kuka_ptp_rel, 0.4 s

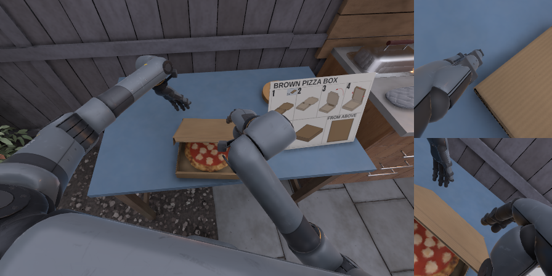R joints 9 13 -45 131 -8 -91 32, 449 -8 1041, 10 3 -99, 94 31 10, 96, tips 17 -13 122, 29 105 124, 6 107 125, -13 41 66. L joints 42 40 -36 66 74 -83 26, 595 239 913, -62 -32 -71, -77 11 63, 28, tips 58 -103 74, 33 -143 96, 6 -153 101, -22 -144 97. Torso joints 761. Base. Head 12 56. Camera 120 15 1503, 55 11 -83, 20 -98 0

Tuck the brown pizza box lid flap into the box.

R: PTP_REL {A1 6.01, A2 -0.64, A3 -10.33, A4 -3.89, A5 -2.16, A6 -3.38, A7 10.72}
L: PTP_REL {A1 3.58, A2 -9.43, A3 -5.34, A4 -6.83, A5 -4.10, A6 4.04, A7 2.18}
L: GRIP(28.2)
